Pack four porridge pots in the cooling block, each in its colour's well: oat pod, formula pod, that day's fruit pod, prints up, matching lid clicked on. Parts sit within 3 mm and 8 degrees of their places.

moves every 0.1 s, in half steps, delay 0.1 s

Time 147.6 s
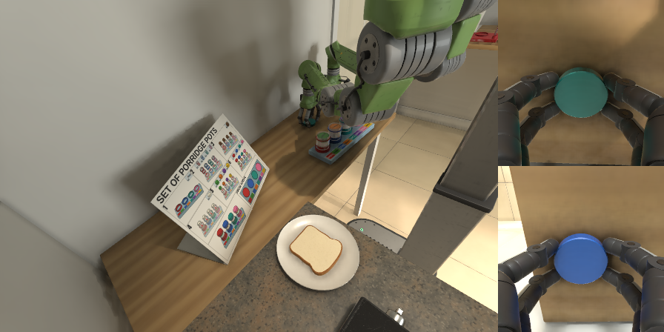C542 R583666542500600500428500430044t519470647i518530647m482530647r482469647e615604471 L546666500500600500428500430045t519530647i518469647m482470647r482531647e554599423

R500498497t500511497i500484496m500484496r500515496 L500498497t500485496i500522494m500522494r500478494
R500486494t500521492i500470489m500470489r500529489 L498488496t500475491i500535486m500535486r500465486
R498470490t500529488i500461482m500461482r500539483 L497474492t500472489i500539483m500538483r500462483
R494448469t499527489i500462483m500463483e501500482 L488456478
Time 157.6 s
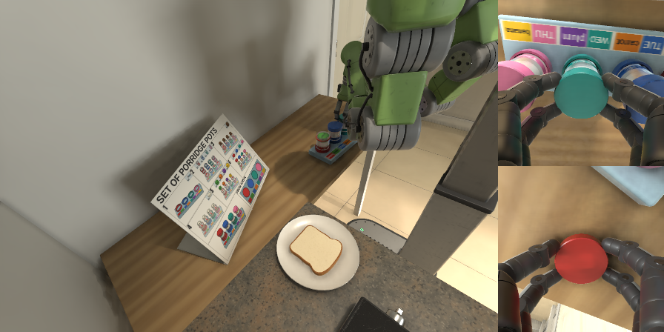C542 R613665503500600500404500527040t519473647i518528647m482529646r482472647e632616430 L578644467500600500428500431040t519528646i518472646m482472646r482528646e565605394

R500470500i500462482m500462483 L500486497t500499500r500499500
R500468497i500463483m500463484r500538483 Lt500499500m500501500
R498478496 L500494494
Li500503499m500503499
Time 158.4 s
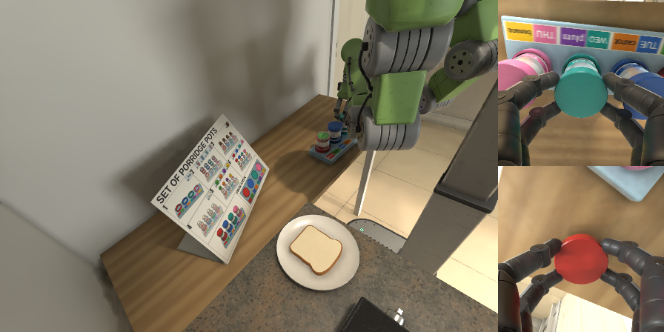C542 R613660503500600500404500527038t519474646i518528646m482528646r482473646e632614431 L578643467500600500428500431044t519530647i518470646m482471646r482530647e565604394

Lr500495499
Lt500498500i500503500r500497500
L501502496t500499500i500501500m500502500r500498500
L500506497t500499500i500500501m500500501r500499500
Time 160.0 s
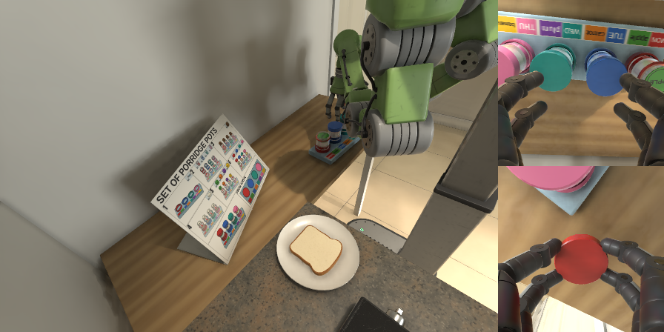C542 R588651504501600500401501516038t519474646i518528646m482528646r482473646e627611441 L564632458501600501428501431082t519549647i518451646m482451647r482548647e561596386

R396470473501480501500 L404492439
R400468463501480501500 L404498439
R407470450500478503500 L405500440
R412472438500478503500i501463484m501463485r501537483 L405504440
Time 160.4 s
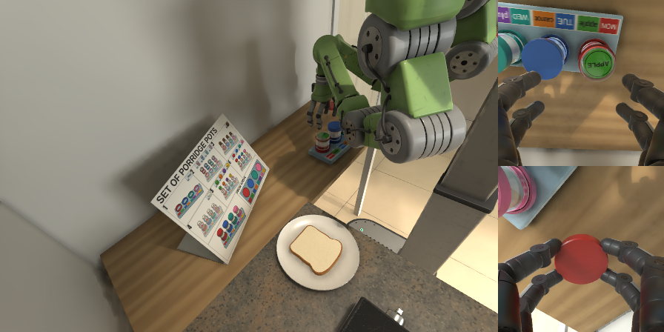C542 R567645496501600501400501501038t519474646i518528646m482528646r482473646e619608446 L544631446501600501428501431084t519550647i518450646m482450647r482549647e558595375

R423474427499478501500i501463484m501463485r501537483 L404506439
R434474415499478501500i501463484m501463485r501537483 L404508439
R448478406499478501500i501463483m501463484r501537483 L405510440
R460480401499478501500i501463483m501463484r501537483 L407512441e496510493
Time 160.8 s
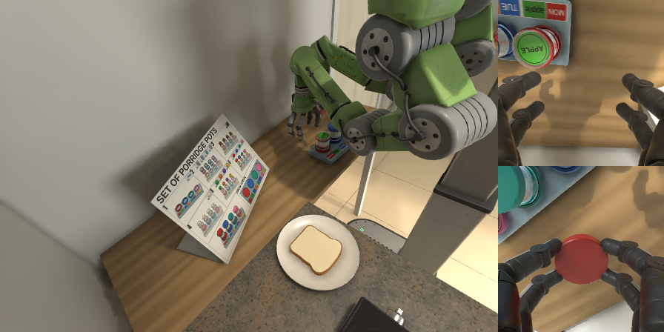C542 R553640479501600501401501485038t519474646i518528646m482528646r482473646e615605443 L524632434501600501428501431084t519550647i518450646m482450647r482549647e558594369

R471482395499480501500i501463483m501463484r501537483 L420512448
R481486393499482501500i501463483m501463484r501537483 L440510462
R490490391499482501500i501463483m501463484r501537483 L464506477
R497494390497484500500i502463484m502463484r502537483 L486502489
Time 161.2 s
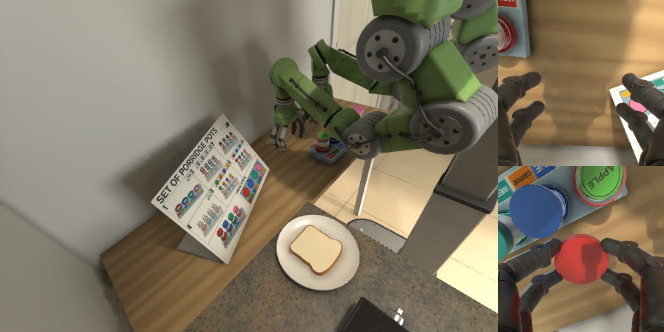C542 R548637457500600501404500471038t519474646i518528646m482528646r482473646e617603437 L511634425501600500428501431084t519550647i518450646m482450647r482549647e557596369

R502500405497486500500i502463484m502463484r502537483
R504508432i502463484m502463484r502537483 L501498499
R503510462497496500500i502463483m502463484r502537483
R502504483i502463483m502463484r502537483
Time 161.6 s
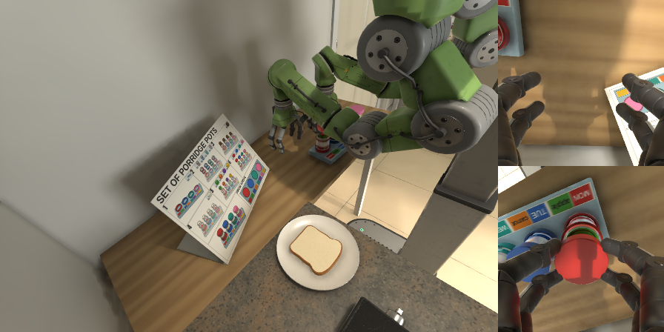C542 R548638442500600501406500465038t519474646i518528646m482528646r482473646e619603435 L510634425500600500428500431084t519550647i518450646m482450647r482549647e557596369

Ri502463484m502463484r502537483
R503500500i502463484m502463484r502537483
Ri502463484m502463484r502537483
Ri502463484m502463484r502537483
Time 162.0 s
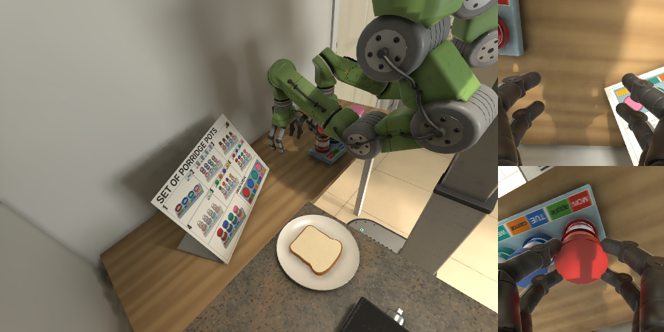C542 R548638441500600500407500464038t519474646i518528646m482528646r482473646e619604435 L510634425500600500428500431084t519550647i518450646m482450647r482549647e557596369

Rt498526490i502463484m502463484r502537483
R503500500i502463484m502463484r502537483
R504500501i502463484m502463484r502537483
Ri502463484m502463485r502537483
Ri502463484m502463485r502537483
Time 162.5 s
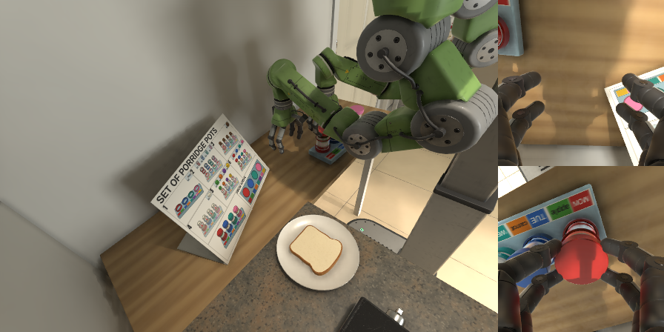C542 R548638442500600500407500464038t519474646i518528646m482528646r482473646e619604435 L510634425500600500428500431084t519550647i518450646m482450647r482549647e557596369

Ri502463484m502463485r502537483
R501500499i502463484m502463484r502537483
R501508499i502463484m502463484r502537483
R503516500i502463484m502463484r502537483
R503520500501500501500i502463484m502463484r502537483e506510500
R501520499i502463484m502463484r502537483e506506500
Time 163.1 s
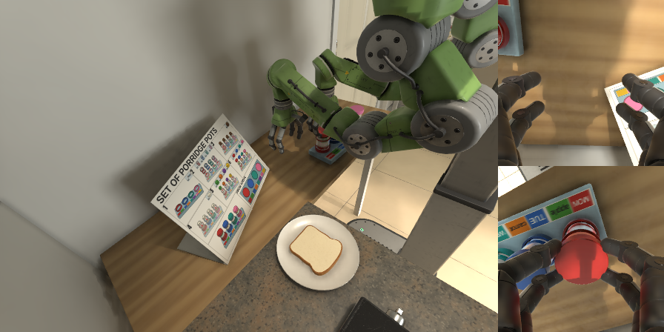C542 R548641442500600500406500465038t519474646i518528646m482528646r482473646e620606435 L510634425500600500428500431084t519550647i518450646m482450647r482549647e557596369

R501522499i502463484m502463484r502537483e504506498
R503520500i502463484m502463484r502537483
R503518500i502463484m502463484r502537483
R503520500i502463484m502463484r502537483
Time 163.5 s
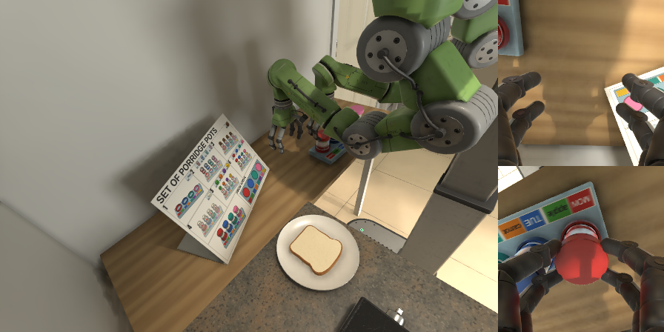C542 R548644442499600500407499465038t519474646i518528646m482528646r482473646e621607434 L510634425500600500428500431084t519550647i518450646m482450647r482549647e557596369

R503520500i502463483m502463484r502537483
R501516501t500520493i500470489m500471490r500529490
R501502501500500497500t500507498i500489498m500489498r500510498
R501488501t500499500i500500501m500500501r500500501
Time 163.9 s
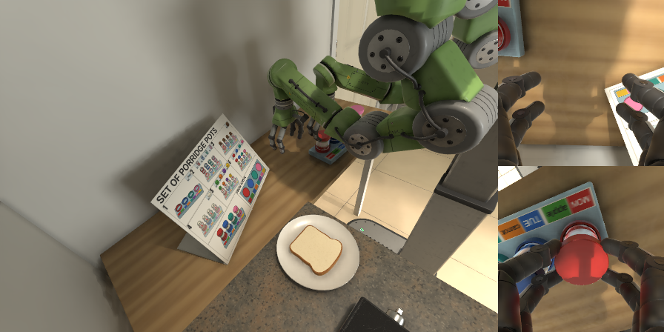C542 R548645442499600500407499465038t519474646i518528646m482528646r482473646e621607434 L510634425500600500428500431084t519550647i518450646m482450647r482549647e557596369

R501486499m500499500
R501488499i500499500m500499500r500501500
Rr500502499e506482500 L504498498e500502500
Ri500498499m500498499 Le501504499
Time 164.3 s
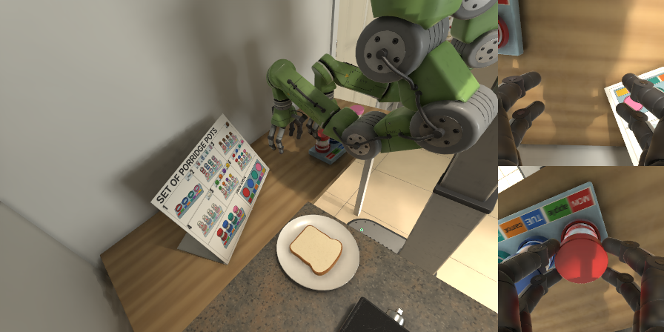C542 R548643442500600500406500465043t519471646i518530647m482531647r482470647e621604434 L510634425500600500428500431084t519550647i518450646m482450647r482549647e557596369

Rt499502500r500503499
Ri500497499m500497499r500503499
Rt499503500i500497499m500497499
Rt500503499r500504499
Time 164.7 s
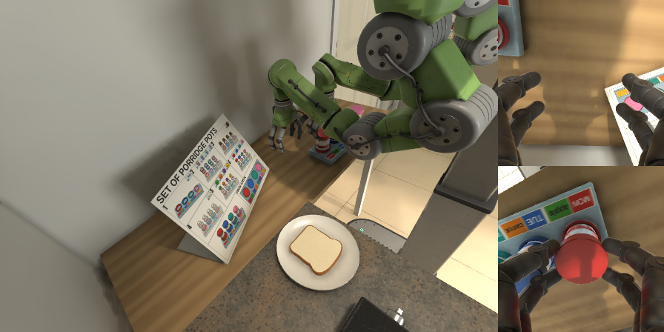C542 R548643442500600500406500465042t518471647i518530647m482531646r482471646e621603434 L510634425500600500428500431084t519550647i518450646m482450647r482549647e557596369

Ri500496499m500496499
Rt500500499i500499499m500499499r500501499
R503504500t500494499i500505499m500505499r500495499
R503508500t500492500i500506500m500507500r500494500
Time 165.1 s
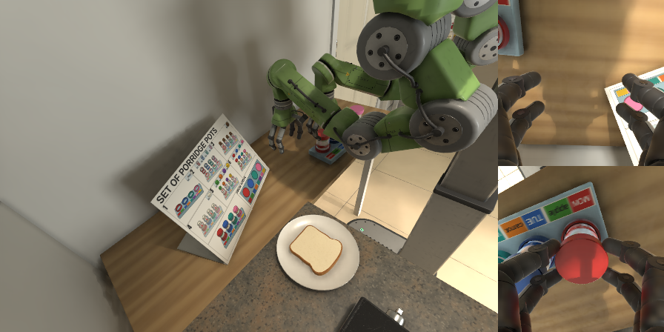C542 R548643442500600500406500465043t519471646i518530646m482531646r482470646e621604434 L510634425500600500428500431084t519550647i518450646m482450647r482549647e557596369

R501508499t500492500i500507500m500507500r500493500
R501506499t500496501i500504501m500503501r500496501
Rt500499501
R503498500r500498501
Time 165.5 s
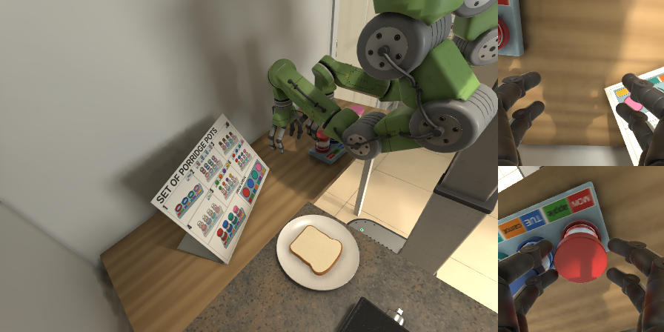C542 R548644442500600500406500465058t519463646i518537646m482537646r482465646e621604434 L510634425500600500428500431084t519550647i518450646m482450647r482549647e557596369

R503486500i500499500r500497501
R503470506t500497500i500502500m500502500r500494501
R505458524499498501500t500492500i500508500m500508500r500490500
R504454548500496500500t500487500i500513500m500513500r500487500
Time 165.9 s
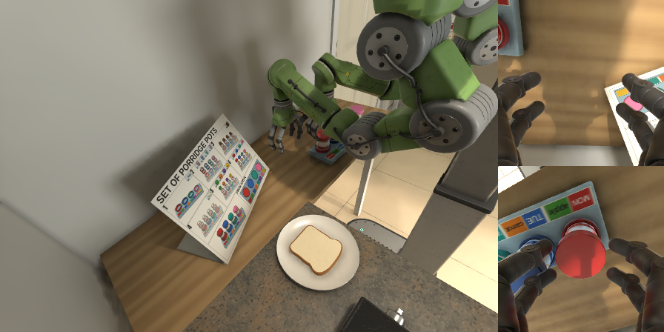C542 R548640443500600500407500464060t519462647i518538647m482538646r482461647e621601435 L510634425500600500428500431084t519550647i518450646m482450647r482549647e557596369

R507460576500492500500
R512468597500490500500
R521478608500488500500r500498500
R527484611503488500500
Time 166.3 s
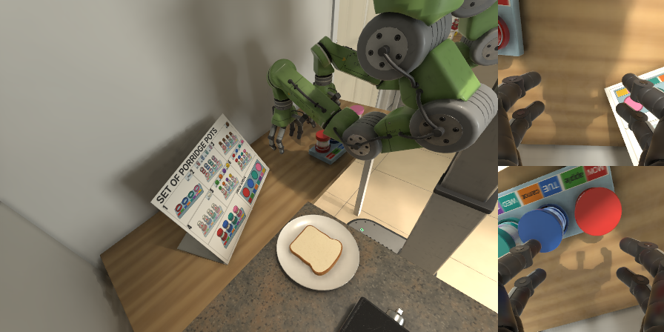C542 R550632460500600499409499459083t519450647i518549647m482550646r482450647e619595438 L510634425500600500428500431084t519550647i518450646m482450647r482549647e557596369

R536490609503488500500
R543494605503486500500
R553498601503486500500
R560498596503486500500e503504523
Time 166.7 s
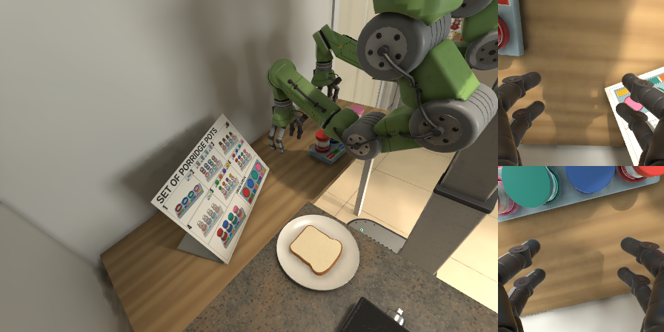C542 R557631483499600499413499450084t519450647i518550647m482550646r482450647e619592443 L510634425500600500428500431084t519550647i518450646m482450647r482549647e557596369

R571502590501486499500e508504521
R577504585501486499500e510504518
R585504576503486500500e514502514
R592506569503488500500
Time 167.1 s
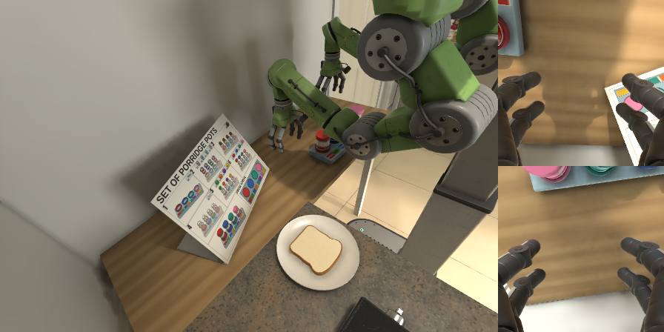C542 R572631502499600499419499442084t519450647i518550647m482550646r482450647e621593447 L510634425500600500428500431084t519550647i518450646m482450647r482549647e557597369

R599506561501488499500
R600506554501488499500e519504509
R604508547503488497500e519506507
R603510540503488497500e518504504
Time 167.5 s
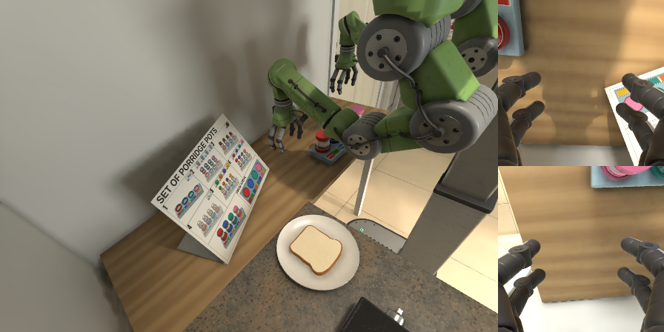C542 R592633514499600499424499435084t519450647i518550647m482550646r482450647e625593448 L510634425500600500428500431084t519550647i518450646m482450647r482549647e557597369

R584508528501490499500
R557506516
R530502506
hold
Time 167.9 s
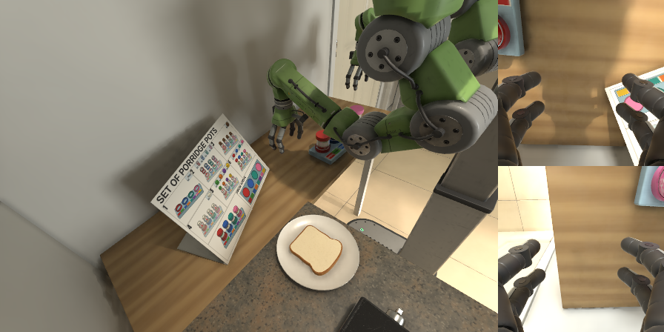C542 R608634520499600500428499431084t519450647i518550647m482550646r482450647e627593449 L510634425500600500428500431084t519550647i518450646m482450647r482549647e557597369

hold
hold
hold
hold
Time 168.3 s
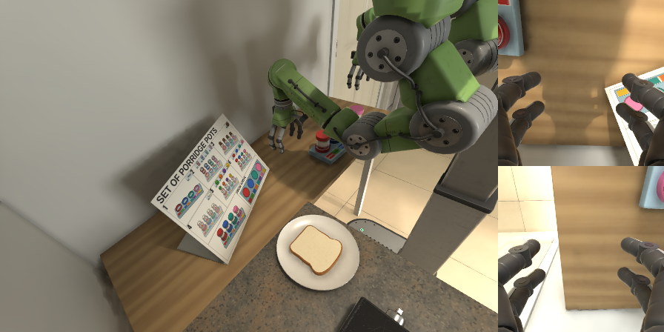C542 R608634520500600500428500431084t519450647i518550647m482550646r482450647e627593449 L510634425500600500428500431084t519550647i518450646m482450647r482549647e557597369

hold
R500498497
hold
hold
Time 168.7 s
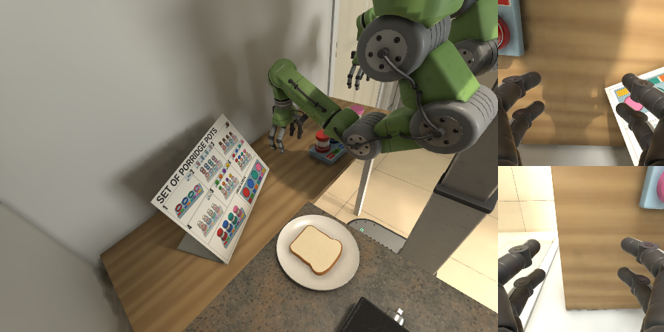C542 R608634520500600500428500431084t519450647i518550647m482550646r482450647e627593449 L510634425500600500428500431084t519550647i518450646m482450647r482549647e557597369

hold
hold
hold
hold
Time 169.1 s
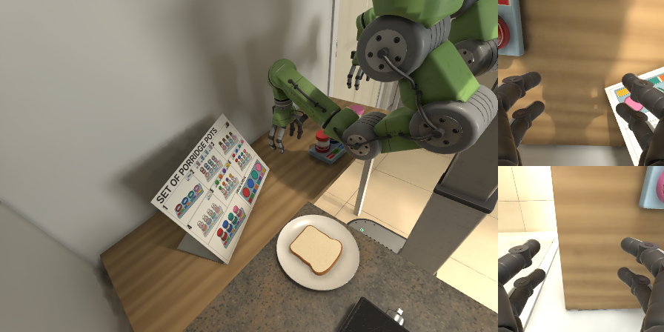C542 R608634520500600500428500431084t519450647i518550647m482550646r482450647e627593449 L510634425500600500428500431084t519550647i518450646m482450647r482549647e557597369

done
